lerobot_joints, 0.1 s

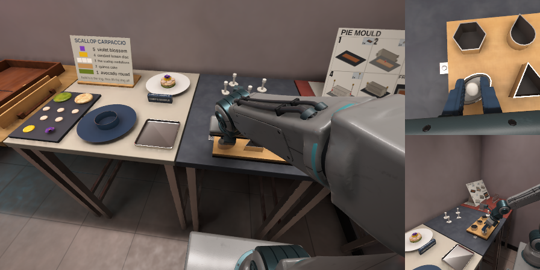R joints -9 -15 16 134 -16 33 37, 407 125 65, 50 0 -86, -1 -100 -1, 21. Torso joints 354. Base. Camera 3 160 486, 68 8 -72, 12 -99 0
{"j1.pos": -8.7, "j2.pos": -14.7, "j3.pos": 16.2, "j4.pos": 134.4, "j5.pos": -15.5, "j6.pos": 33.0, "j7.pos": 37.0, "grip.pos": 19, "t1.pos": 353.9, "forward.pos": 0.0, "left.pos": 0.0, "turn_left.pos": 0.0}

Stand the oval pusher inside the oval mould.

{"j1.pos": -8.8, "j2.pos": -14.5, "j3.pos": 16.1, "j4.pos": 134.2, "j5.pos": -15.3, "j6.pos": 33.2, "j7.pos": 36.8, "grip.pos": 25, "t1.pos": 353.8, "forward.pos": 0.0, "left.pos": 0.0, "turn_left.pos": 0.0}
